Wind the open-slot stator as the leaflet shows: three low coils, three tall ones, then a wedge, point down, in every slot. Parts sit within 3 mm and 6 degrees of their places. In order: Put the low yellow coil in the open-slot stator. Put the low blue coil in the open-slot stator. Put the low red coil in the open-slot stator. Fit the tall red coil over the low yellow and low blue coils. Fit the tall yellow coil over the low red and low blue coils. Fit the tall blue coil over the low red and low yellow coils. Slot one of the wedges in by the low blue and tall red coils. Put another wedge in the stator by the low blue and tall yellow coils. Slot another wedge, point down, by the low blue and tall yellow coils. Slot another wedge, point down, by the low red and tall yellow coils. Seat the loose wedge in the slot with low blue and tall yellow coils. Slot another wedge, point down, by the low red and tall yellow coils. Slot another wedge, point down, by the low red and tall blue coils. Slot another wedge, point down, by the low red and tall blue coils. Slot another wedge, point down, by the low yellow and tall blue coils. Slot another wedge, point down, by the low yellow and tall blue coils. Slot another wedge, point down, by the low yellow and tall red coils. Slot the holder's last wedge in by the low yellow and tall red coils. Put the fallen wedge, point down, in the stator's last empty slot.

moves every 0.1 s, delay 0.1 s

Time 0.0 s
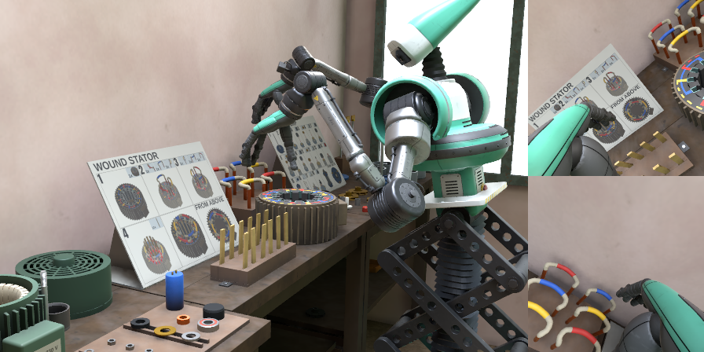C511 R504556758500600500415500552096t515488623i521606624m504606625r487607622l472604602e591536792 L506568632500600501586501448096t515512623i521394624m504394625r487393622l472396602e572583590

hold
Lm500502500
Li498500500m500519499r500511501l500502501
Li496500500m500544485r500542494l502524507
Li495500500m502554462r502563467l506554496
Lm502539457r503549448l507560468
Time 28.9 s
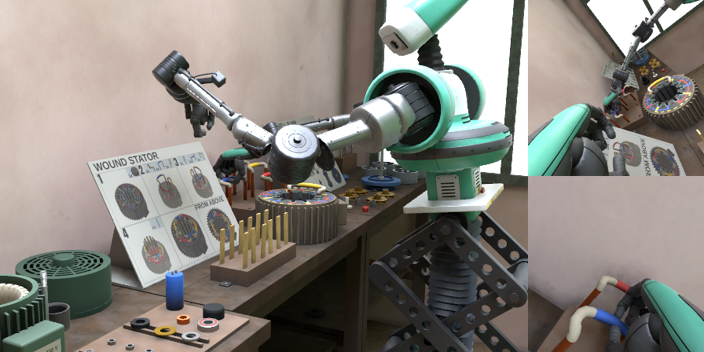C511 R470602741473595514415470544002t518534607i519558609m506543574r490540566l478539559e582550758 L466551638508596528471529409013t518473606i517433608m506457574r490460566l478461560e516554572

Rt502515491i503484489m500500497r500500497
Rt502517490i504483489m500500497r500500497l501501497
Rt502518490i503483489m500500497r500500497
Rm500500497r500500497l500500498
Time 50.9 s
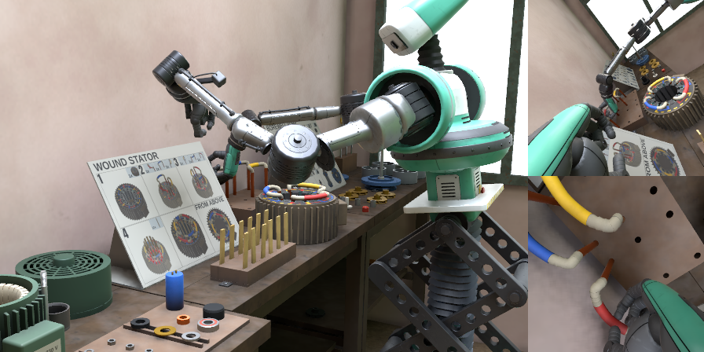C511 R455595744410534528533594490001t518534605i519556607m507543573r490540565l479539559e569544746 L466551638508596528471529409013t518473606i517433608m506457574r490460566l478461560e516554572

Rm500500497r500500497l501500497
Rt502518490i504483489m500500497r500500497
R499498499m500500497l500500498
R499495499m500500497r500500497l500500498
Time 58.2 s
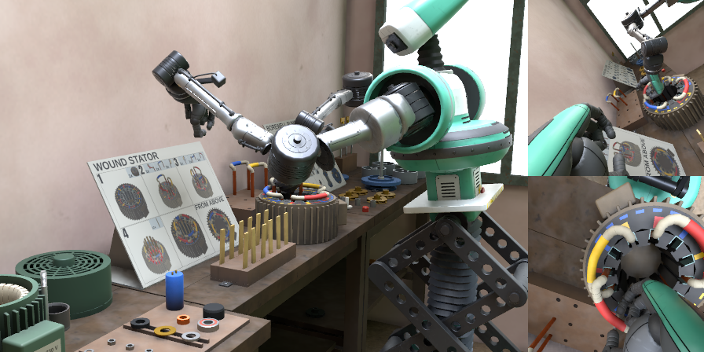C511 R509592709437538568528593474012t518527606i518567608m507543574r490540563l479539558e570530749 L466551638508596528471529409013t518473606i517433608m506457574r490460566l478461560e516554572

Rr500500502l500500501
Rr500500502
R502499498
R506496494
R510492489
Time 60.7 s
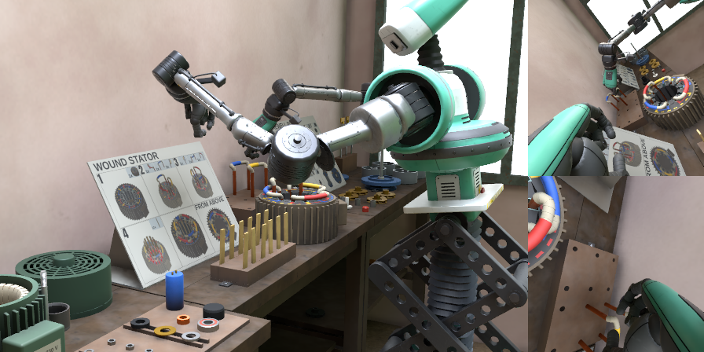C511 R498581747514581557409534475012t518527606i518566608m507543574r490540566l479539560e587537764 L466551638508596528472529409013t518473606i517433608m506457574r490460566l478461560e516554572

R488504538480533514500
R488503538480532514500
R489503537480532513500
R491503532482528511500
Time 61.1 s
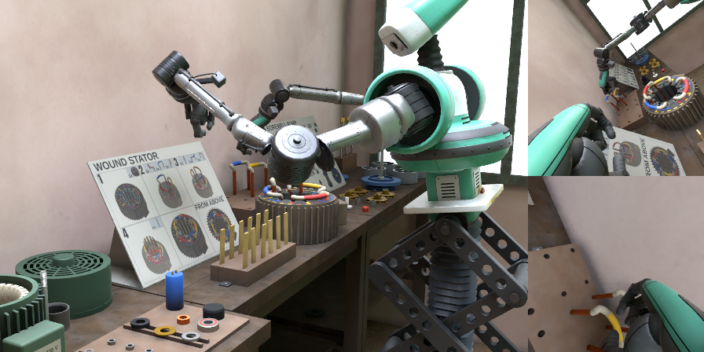C511 R492583761516596523402513515012t518527606i518566608m507543574r490540566l479539560e591541766 L466551638508596528472529409013t518473606i517433608m506457574r490460566l478461560e516554572

R493503524486522509500
R496502515492514506500
R498501508496507503500
hold
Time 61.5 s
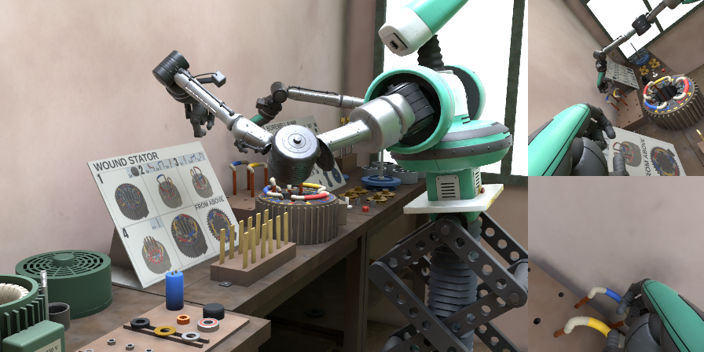C511 R489585771507600498411507544012t518527606i518566608m507543574r490540566l479539560e592544767 L466551638508596528471529409013t518473606i517433608m506457574r490460566l478461560e516554572

hold
hold
hold
R501505500
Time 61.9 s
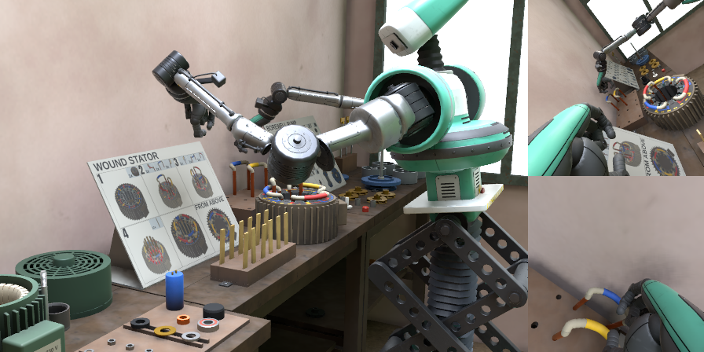C511 R489585771506600497411507546012t518527606i518566608m507543574r490540566l479539560e592544767 L466551638508596528471529409013t518473606i517433608m506457574r490460566l478461560e516554572

R502511500
R503521499500501500500
R503526499
R502522499e503505500
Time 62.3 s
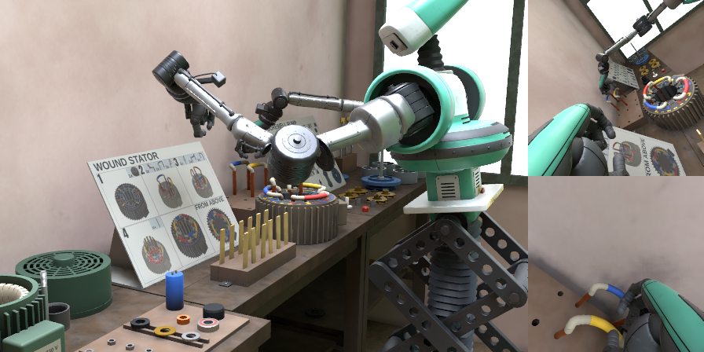C511 R490591771507600497412507546012t518527606i518566608m507543574r490540566l479539560e593546767 L466551638508596528471529409013t518473606i517433608m506457574r490460566l478461560e516554572

R501513499t500502500i500497500
R500505500t500505500i501495500
R501504500
Ri501495500
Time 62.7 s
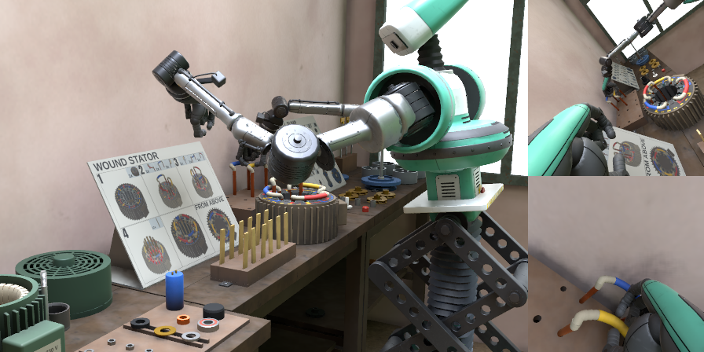C511 R490596771506600497412507546007t518530606i518563608m507543574r490540566l479539560e594547767 L466551638508596528471529409013t518473606i517433608m506457574r490460566l478461560e516554572

Rt500502500i500495500
Ri500495500
Ri499500500
Rt500505497i501494496m500501499r500500499l500500499
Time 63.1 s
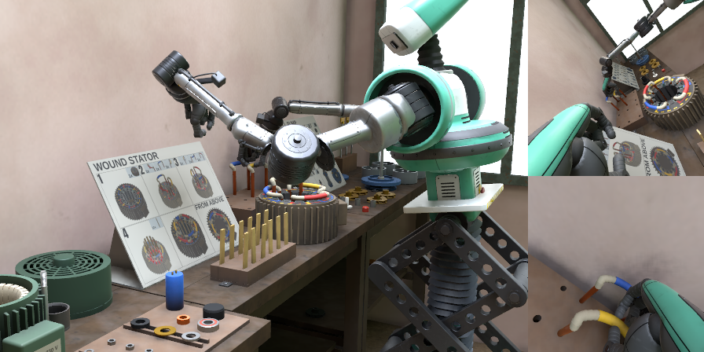C511 R490596771506600497412507546003t518533606i518558608m507543574r490540566l479539560e594548767 L466551638508596528471529409013t518473606i517433608m506457574r490460566l478461560e516554572

Rt501512493i502488492m500500497r500500497l501500497
Rt502517490i504483489m500500497
Rt502516492m500500497r500500497l501501497
Rt502517491i504484490m500500497r500500497l501501497
Rm500500497r500500497
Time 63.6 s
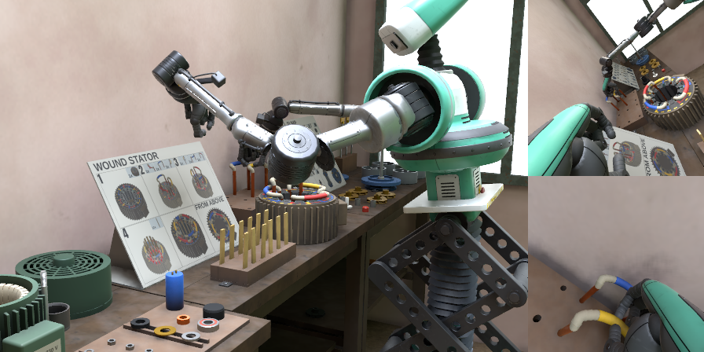C511 R490596771506600497412507547000t518535605i519556606m507543570r490540563l479539557e594548767 L466551638508596528471529409013t518473606i517433608m506457574r490460566l478461560e516554572

Rm500500497r500500497l500500498
Ri504483490m500500497r500500497l500500498
R500499499
Rm500500497r500501498l500501498
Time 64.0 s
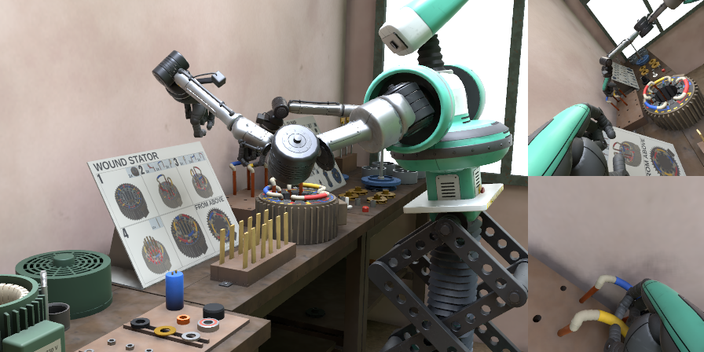C511 R490596771506600497412507547000t518535605i519556607m507543566r490540559l479540553e594548767 L466551638508596528471529409013t518473606i517433608m506457574r490460566l478461560e516554572

R500499499
hold
Rm500501499r499501499l500501499
hold
R500497500
R500492500r500502499
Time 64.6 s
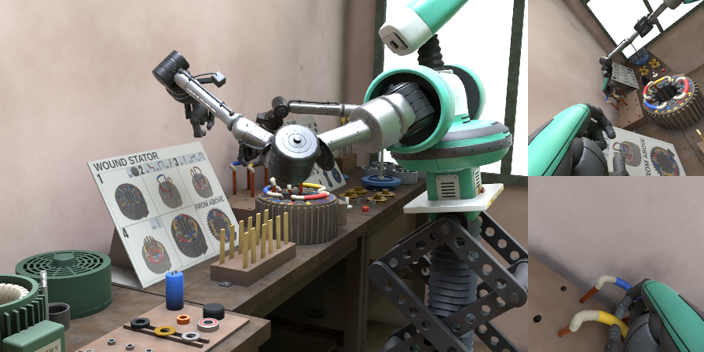C511 R490596771506600497412507547000t518535606i519556607m507544563r490541557l478542551e594548767 L466551638508596528471529409013t518473606i517433608m506457574r490460566l478461560e516554572

R500479500
R500462500
R500448500
R500439499
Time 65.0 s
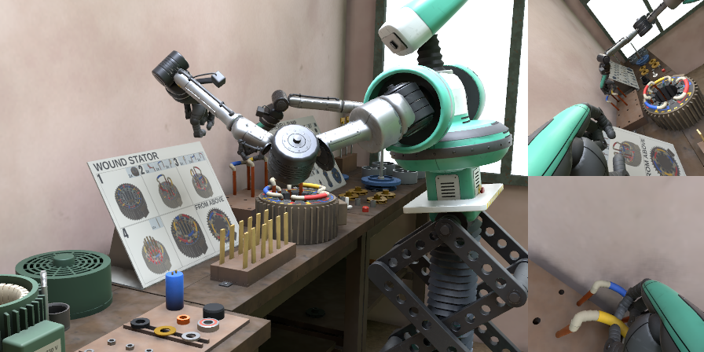C511 R490589771506600497412507547000t518535606i519556608m507544563r490543556l478542551e593545767 L466551638508596528472529409013t518473606i517433608m506457574r490460566l478461560e516554572

R501437498500499500500e494474499
R501439498e493473498
R503449491500495500500e495478498
R506465479500489499500
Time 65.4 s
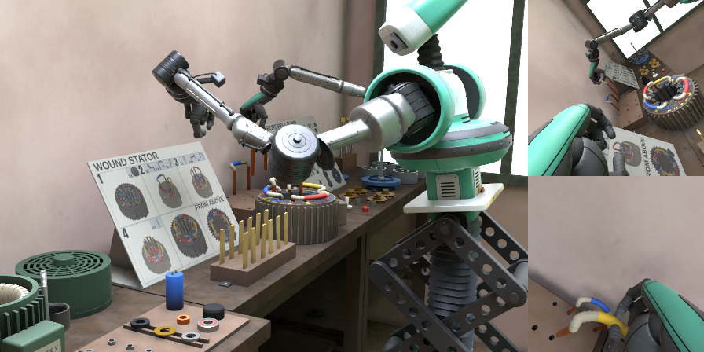C511 R490564770506600497411506546000t518535606i519556608m507544563r490543556l478542551e591535767 L466551638508596528471529409013t518473606i517433608m506457574r490460566l478461560e516554572

R510480464499482499500
R513492451499476499500
R515497442499472499500
R516499438499470499500
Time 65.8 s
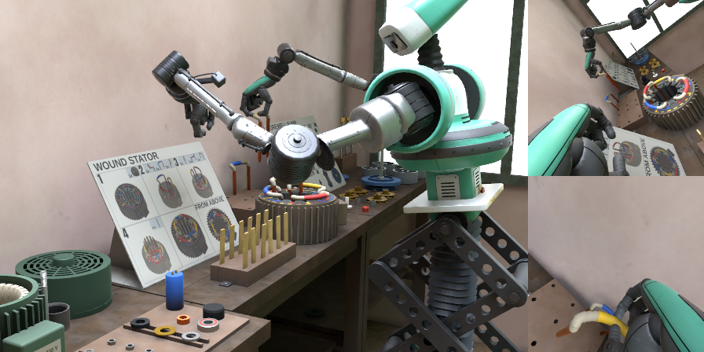C511 R493554757507600498403507524000t518535606i519556608m507544563r490543556l478542551e592533768 L466551638508596528471529409013t518473606i517433608m506457574r490460566l478461560e516554572

R517499436499469499500e498504499
R517500435499468499500e495503497
R517499436499468499500e490503494
R517500436499468498500e485504491
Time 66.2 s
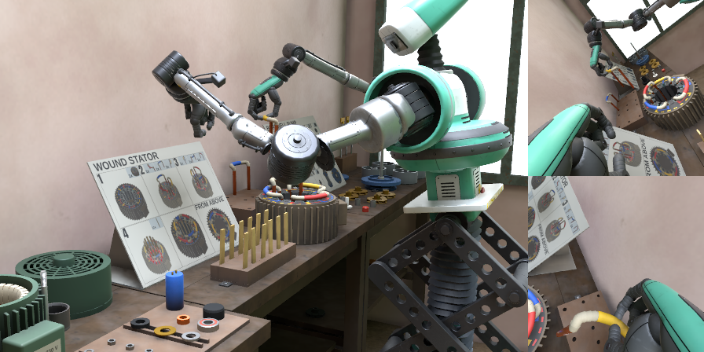C511 R500554731508600501402508481000t518535606i519556608m507544563r490543556l478542551e592535767 L466551638508596528471529409013t518473606i517433608m506457574r490460566l478461560e516554572

R517500435499468498500e481504488
R517500435499468498500
R516499436499469499500
R516500437499470499500
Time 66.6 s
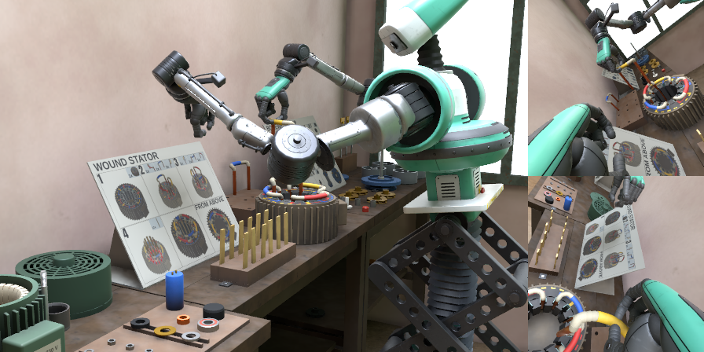C511 R507554705509600505421510440000t518535606i519556608m507544563r490543556l478542551e584536763 L466551638508596528471529409013t518473606i517433608m506457574r490460566l478461560e516554572

R515501445499473499500
R512504457500479499500
R508511472500486499500
R504520485499493499500
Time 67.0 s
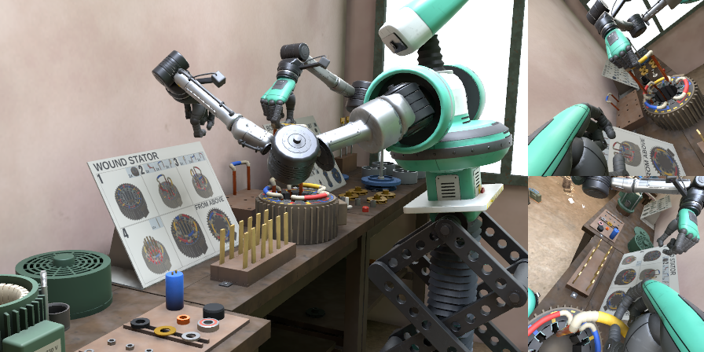C511 R513555683507599508449510415000t518535606i519556608m507544563r490543556l478542551e575538754 L466551638508596528471529409013t518473606i517433608m506457574r490460566l478461560e516554572

R502520495
R501512500
R500503500500500500500
hold
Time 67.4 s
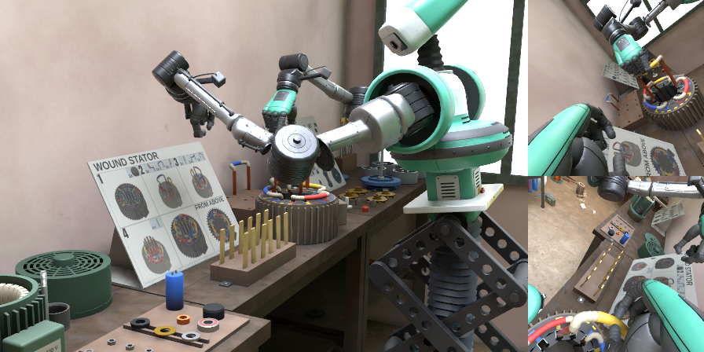C511 R514562679508599508454510412000t518535606i519556608m507544563r490543556l478542551e574542753 L466551638508596528471529409013t518473606i517433608m506457574r490460566l478461560e516554572

hold
hold
hold
R500501500
R500503500500501501500
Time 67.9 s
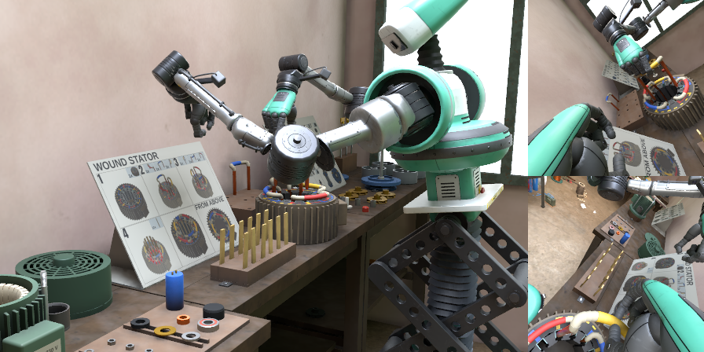C511 R514562679508599508454510412000t518535606i519556608m507544563r490543556l478542551e574542753 L466551638508596528472529409013t518473606i517433608m506457574r490460566l478461560e516554572

R499505499500502501500e503500503
R499505499500502501500
R499504500500502501500
R500504500
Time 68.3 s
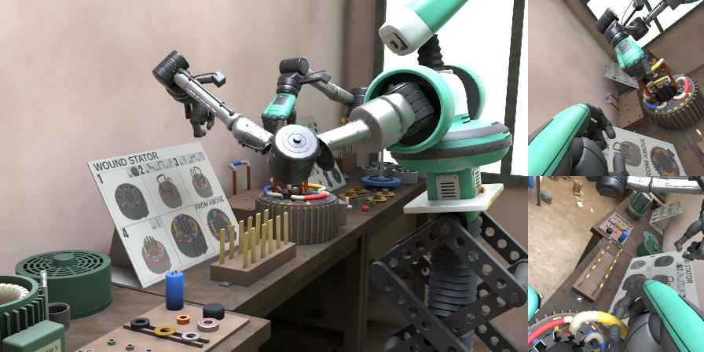C511 R514564679506600507452510413000t518535606i519556608m507544563r490543556l478542551e575542753 L466551638508596528471529409013t518473606i517433608m506457574r490460566l478461560e516554572

R501505500
R501505500
R500505500
R500505500
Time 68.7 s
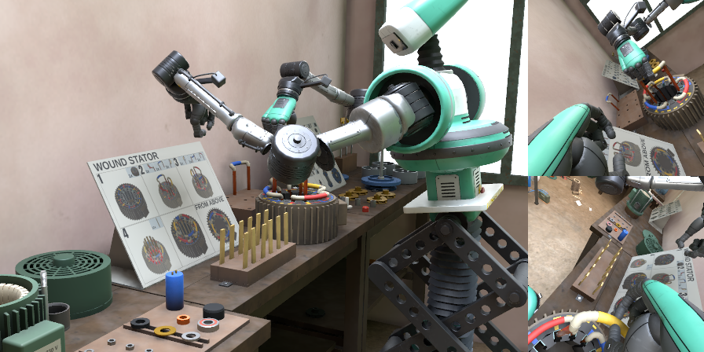C511 R514567679506600507451509413000t518535606i519556608m507544563r490543556l478542551e575543754 L466551638508596528472529409013t518473606i517433608m506457574r490460566l478461560e516554572

R500505499
R501505499
R501505500
R500505501
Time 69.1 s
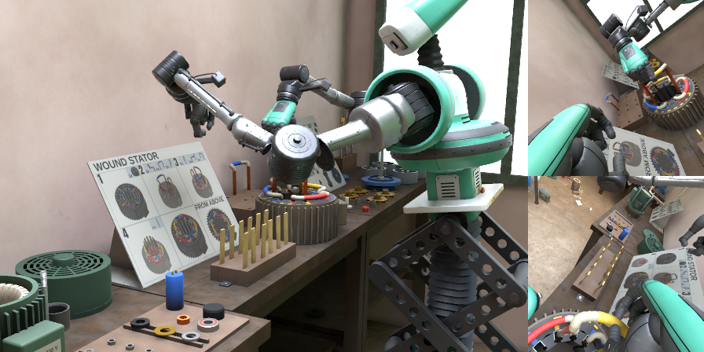C511 R514569679506600507452509413000t518535606i519556608m507544563r490543556l478542551e576544754 L466551638508596528471529409013t518473606i517433608m506457574r490460566l478461560e516554572

R500505500
R500505500
R501505500
R501504500
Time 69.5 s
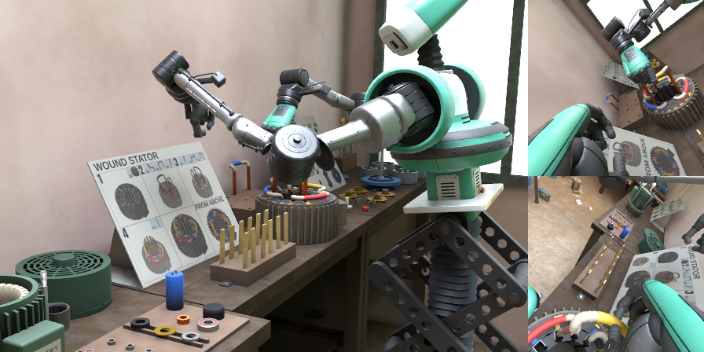C511 R513572679506600507452509413000t518535606i519556608m507544563r490543556l478542551e576546754 L466551638508596528471529409013t518473606i517433608m506457574r490460566l478461560e516554572

hold
hold
Rt501518489i504483488m500501500
hold
R500500500
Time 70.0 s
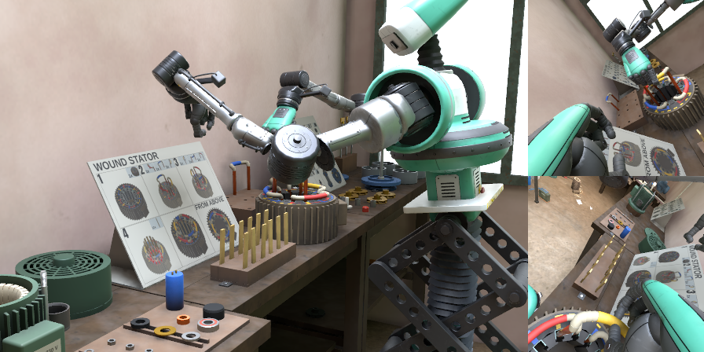C511 R514573679506600507452509413000t518535606i519556608m507545563r490543556l478542551e577546754 L466551638508596528471529409013t518473606i517433608m506457574r490460566l478461560e516554572

R500505500
R500513500
R500523500500500501500
R500531500
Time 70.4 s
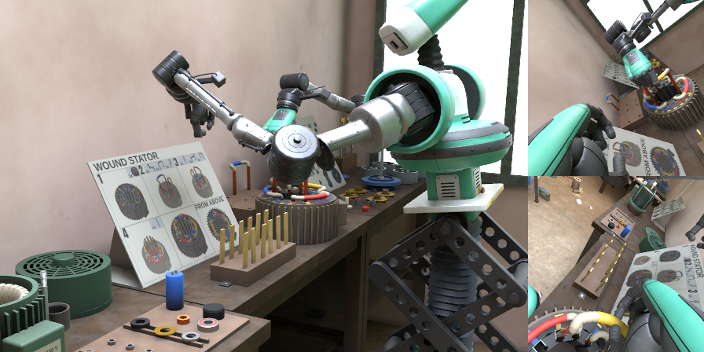C511 R513575679506600507452509413001t518535606i519556608m507545563r490543556l478542551e577548754 L466551638508596528471529409013t518473606i517433608m506457574r490460566l478461560e516554572

R501534499
R501532500e506512501
R500526500e505508501
R500518500t501510495i502490494
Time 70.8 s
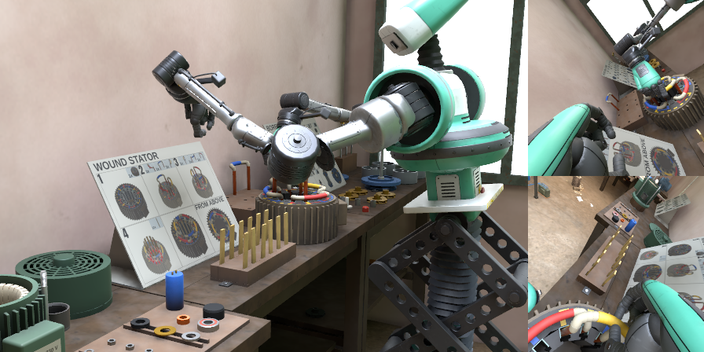C511 R514589679505600507451509413001t518535606i519556608m507545563r490543556l478542551e579554755 L466551638508596528472529409013t518473606i517433608m506457574r490460566l478461560e516554572

R500509500t500501500i500499500
R500503500t500499500i500501500
Rt500499499
Rt500498499i500502499
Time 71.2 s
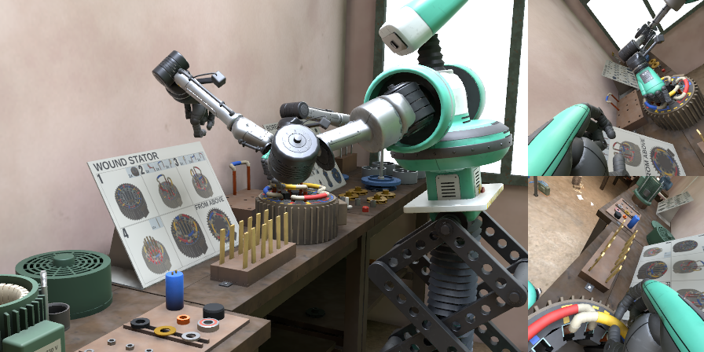C511 R513594679505600507451509413003t518534607i518557608m507545563r490543556l478542551e580555755 L466551638508596528472529409013t518473606i517433608m506457574r490460566l478461560e516554572

Rt500497500i500502500
Rt500492502i499509500m500499504r500499502l500499501
Rt499495501m500499506r500498506l500498505
Rt499498500i499505500m499500506r500499505l500499504
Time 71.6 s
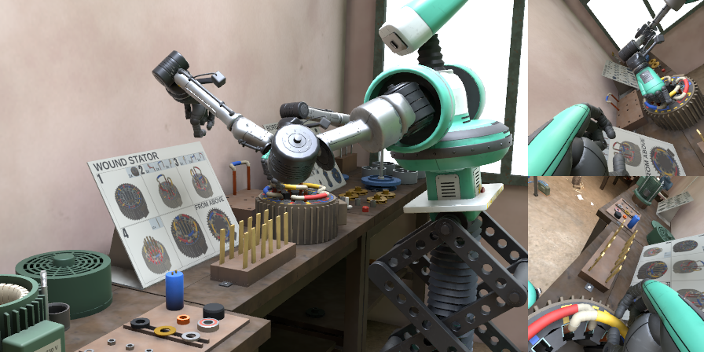C511 R513594679505600507451509413009t518529607i518561608m507545564r490543556l478541551e580555755 L466551638508596528472529409013t518473606i517433608m506457574r490460566l478461560e516554572

R501496500m499500506r500499503l500499503
R501490500m500499505r500500502l500500502
R500483503501499501500r500500502
R498478508502497504500r500500502l501500502
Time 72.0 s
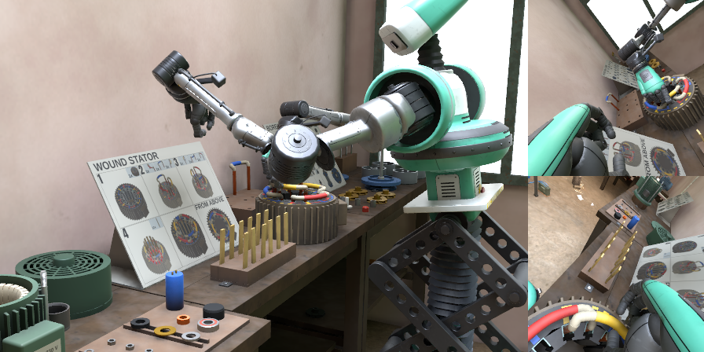C511 R514592679505600507451509413013t517527607i517566608m506544572r490541562l478540556e580555755 L466551638508596528471529409013t518473606i517433608m506457574r490460566l478461560e516554572

R495479517505493508500m500500501r500500502
R492486529508488513500r500500502l500500502
R490493539512484516500r500500502l500500502
R488495546515481518500
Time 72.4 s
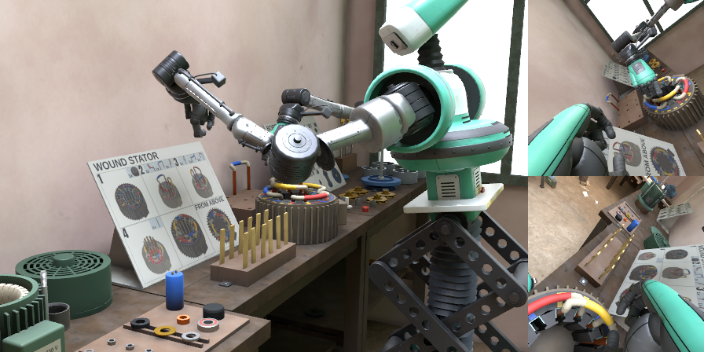C511 R511585686493599514459510409013t517527607i517566608m506543574r490541564l478540558e582551758 L466551638508596528471529409013t518473606i517433608m506457574r490460566l478461560e516554572

R486494548518479519500r500499501
R486495549520479518500
R486495549521479516500
R486496549522479514500e516489512
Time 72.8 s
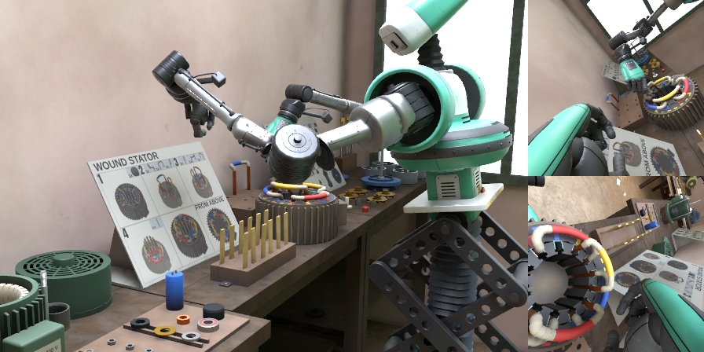C511 R504582706462587530482525405013t517527607i517566608m506543574r490540566l478540559e589548764 L466551638508596528472529409013t518473606i517433608m506457574r490460566l478461560e516554572

R485495550523479513500
R485496550525480511500
R485495551526480509500
R485496551526479507500
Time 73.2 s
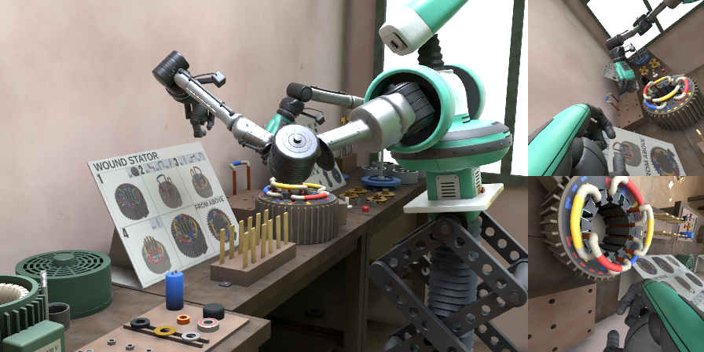C511 R497580727437566540501553415013t517527607i517566608m506543574r490540566l478540559e595544768 L466551638508596528472529409013t518473606i517433608m506457574r490460566l478461560e516554572

R484495551526479505500
R484495551527479503500
R484495551527480501500
R484495551527480499500
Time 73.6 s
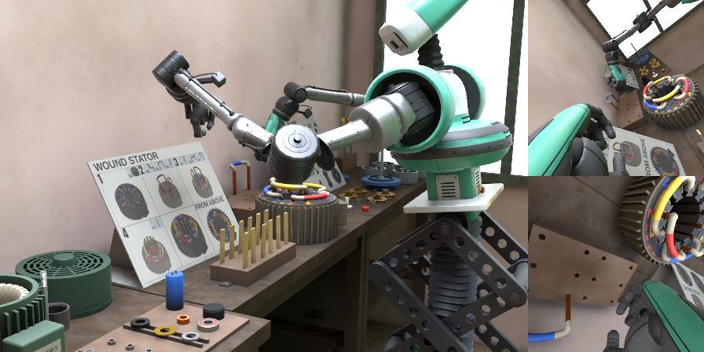C511 R490577748420545539518581443013t517527607i517566608m506543574r490540566l478540559e598541770 L466551638508596528471529409013t518473606i517433608m506457574r490460566l478461560e516554572

R486498547525482498500
R488505539520484497500
R491516528515489497500e497498499
R495530516509494498500
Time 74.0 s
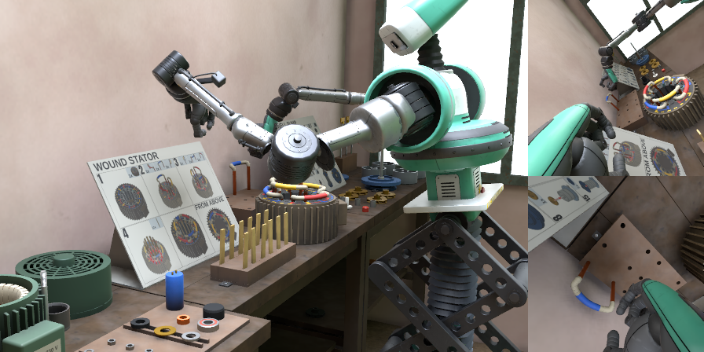C511 R483577767411535531530593480013t517527607i517566608m506543574r490540566l478540559e598540770 L466551638508596528471529409013t518473606i517433608m506457574r490460566l478461560e516554572

R498535506504497499500
R500529501
R500516499
hold
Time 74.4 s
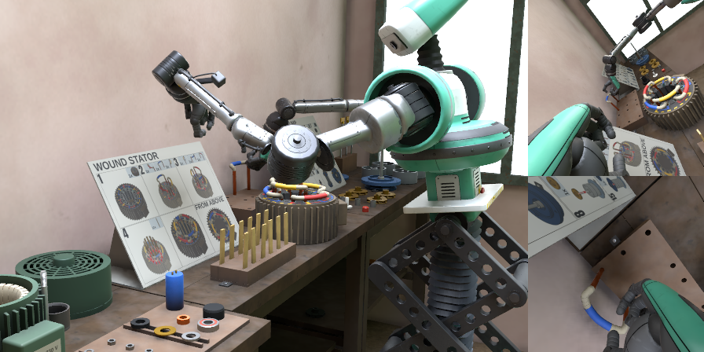C511 R482589771410534528533594490013t517527607i517566608m506543574r490540566l478540559e597542770 L466551638508596528472529409013t518473606i517433608m506457574r490460566l478461560e516554572

R500501500
hold
hold
R496501501
R490504503
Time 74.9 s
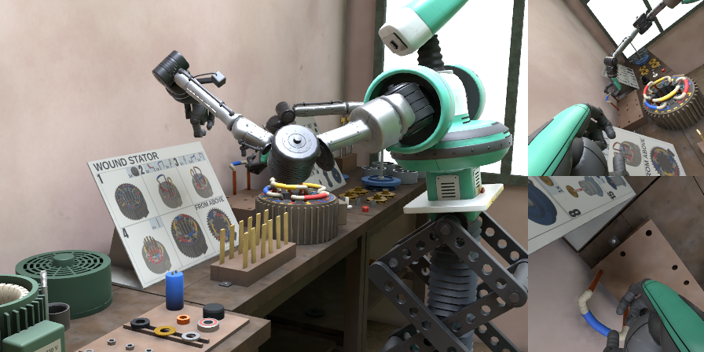C511 R482590771410534528533594490013t517527607i517566608m506543574r490540566l478540559e597543769 L466551638508596528471529409013t518473606i517433608m506457574r490460566l478461560e516554572

R482507506
R476509507
R479508506
R487505503t500503500i500497500
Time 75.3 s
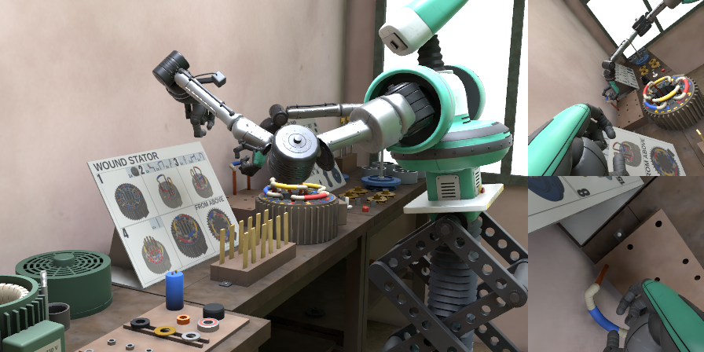C511 R475593774410534528533594490013t517527607i517566608m506543574r490540566l478540559e591545766 L466551638508596528471529409013t518473606i517433608m506457574r490460566l478461560e516554572

R494501502t501505500i501495500
R497500501i501495500
Rt500503500i501494500
Ri501495500
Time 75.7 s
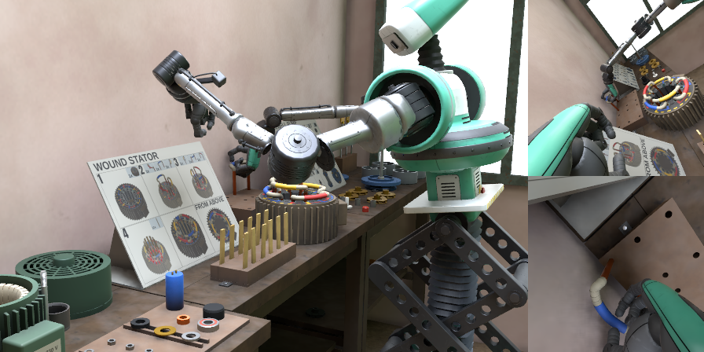C511 R472594775410534528533594490006t518531607i518562608m506543574r490540566l478540559e587545763 L466551638508596528471529409013t518473606i517433608m506457574r490460566l478461560e516554572

Rt500502500i501495500
Rt500502500i500499500
Rt500499499i500499499
Rt501506496i501492495m500500499r500501499l501500499
Rt502513493i503486491m500500497r500500497l501500497
Rt502517490i503482488r500500497
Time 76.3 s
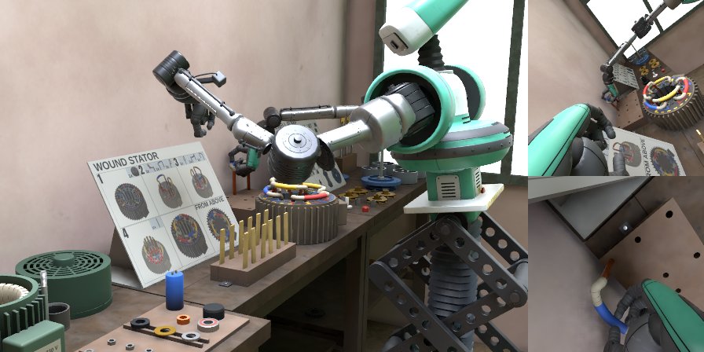C511 R472595775410535528533594490002t518534606i519557608m506543574r490540565l479540559e587546763 L466551638508596528471529409013t518473606i517433608m506457574r490460566l478461560e516554572

Ri504483489m500500497r500500497l500500497
Rt502518490i504482489m500500497r500500497
Rm500500497l501500498
R498494499i504482488m500500497r500500497l501501498
R498487499m500500497l500501498
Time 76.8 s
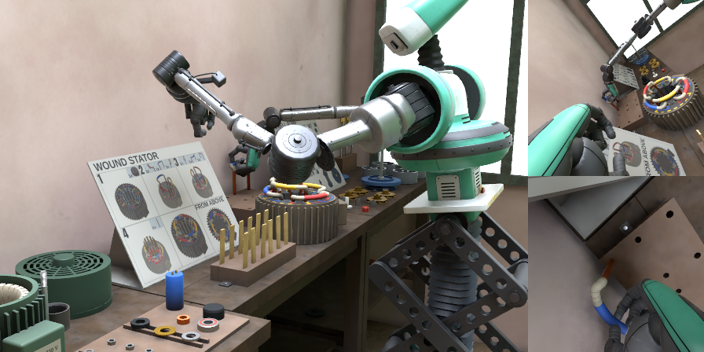C511 R471595775410535528533594490000t518535606i519556608m507544569r490540561l479540555e587546763 L466551638508596528471529409013t518473606i517433608m506457574r490460566l478461560e516554572

R498469500
R499452500i504482487m500500497r500501497l500500498
R500440499
R501437499e499473501
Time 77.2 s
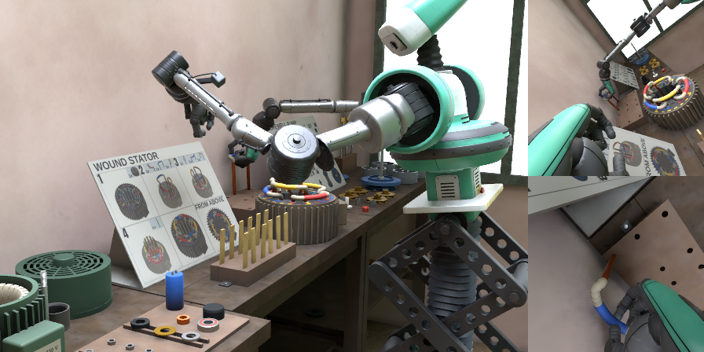C511 R471585775410534528533594490000t518535606i519556609m507544565r490541559l478541553e587542764 L466551638508596528472529409013t518473606i517433608m506457574r490460566l478461560e516554572

R501437499500501500500m500501498r500501499l500501499e498472499
R503442496500503500500e497474498
R510457487500510499500
R517472478500519499500r500501499
